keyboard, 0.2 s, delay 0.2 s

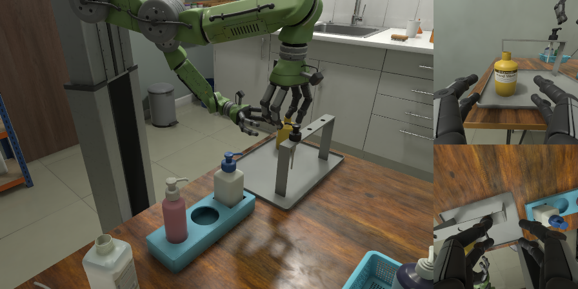R 163 322 710, -3 100 0, -85 -2 -53, 45, tips 19 -30 147, 18 31 147, -18 30 146, -18 -30 147. L 166 488 1031, 73 7 -68, -68 0 -74, 96, tips 19 56 147, 18 -56 147, -18 -56 146, -18 56 147. Base. Camera 558, -1 48 87, 100 2 0

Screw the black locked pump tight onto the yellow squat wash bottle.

R> d9 f2 w6 q2 x1
